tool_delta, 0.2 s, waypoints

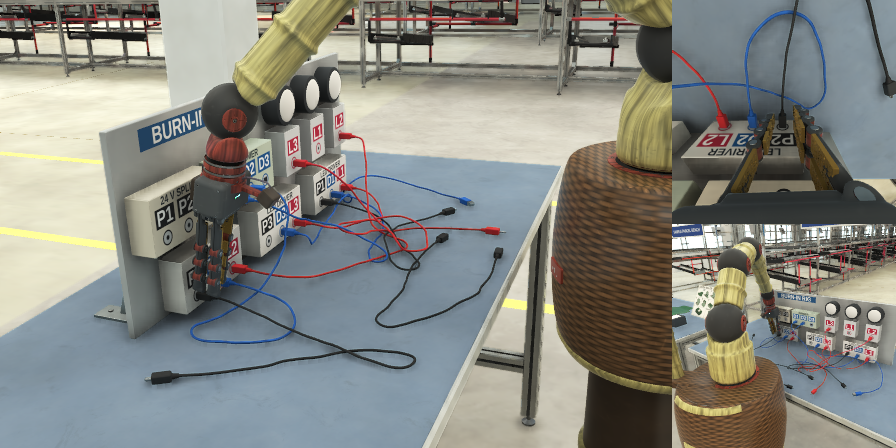R -214 485 1090, -19 98 9, -36 1 -93, 30. Camera 558, -1 35 94, 100 4 0

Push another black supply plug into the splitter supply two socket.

R500526458500501501500
